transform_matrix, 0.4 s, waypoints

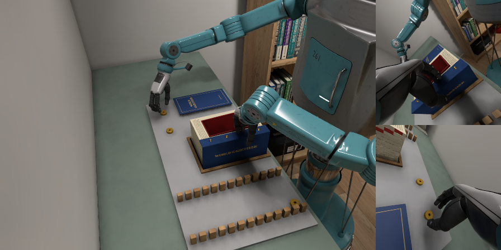R 623 -279 51, 0 0 -100, 77 64 0, 40, tips 15 19 124, 23 74 126, 7 75 126. L 429 79 132, 0 -1 -100, 1 100 -1, 46, tips 15 -16 124, 24 -78 125, 7 -77 125. Base. Camera 756 698 748, -18 -75 -64, -96 28 -5
right matrix: -0.635 0.772 0.000 0.623 0.772 0.635 0.003 -0.279 0.003 0.002 -1.000 0.051; gripper: 0.040; thumb: 0.015 0.019 0.124; index: 0.023 0.074 0.126; middle: 0.007 0.075 0.126
left matrix: -1.000 0.013 0.000 0.429 0.013 1.000 -0.007 0.079 0.000 -0.007 -1.000 0.132; gripper: 0.046; thumb: 0.015 -0.016 0.124; index: 0.024 -0.078 0.125; middle: 0.007 -0.077 0.125
base: 0.000 0.000 0.000

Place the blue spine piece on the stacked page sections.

right matrix: -0.635 0.773 0.002 0.623 0.773 0.635 0.003 -0.278 0.001 0.003 -1.000 0.049
left matrix: -1.000 0.013 -0.002 0.429 0.013 1.000 -0.003 0.078 0.002 -0.003 -1.000 0.128; thumb: 0.015 -0.017 0.124; middle: 0.007 -0.078 0.125
base: 0.000 0.000 0.001
